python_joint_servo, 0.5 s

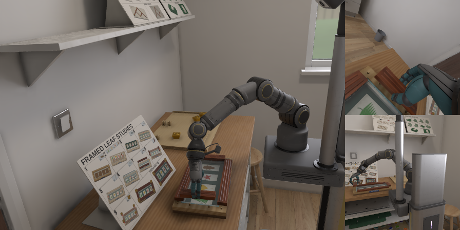R joints -46 46 1 69 40 45 -72, 387 475 86, -1 1 -100, -7 100 1, 28, tips 13 18 104, 17 58 105, 4 59 105. Torso joints 558. Base. Camera 169 1269 702, 32 -88 -36, -95 -32 -7
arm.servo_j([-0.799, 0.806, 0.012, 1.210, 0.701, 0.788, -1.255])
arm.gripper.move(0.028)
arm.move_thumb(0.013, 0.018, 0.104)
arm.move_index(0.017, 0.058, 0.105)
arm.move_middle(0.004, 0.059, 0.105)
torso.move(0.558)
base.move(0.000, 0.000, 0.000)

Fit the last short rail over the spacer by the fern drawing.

arm.servo_j([-0.793, 0.844, 0.035, 1.229, 0.716, 0.733, -1.293])
arm.gripper.move(0.013)
arm.move_thumb(0.016, 0.045, 0.095)
arm.move_index(0.017, 0.040, 0.099)
arm.move_middle(0.003, 0.050, 0.102)
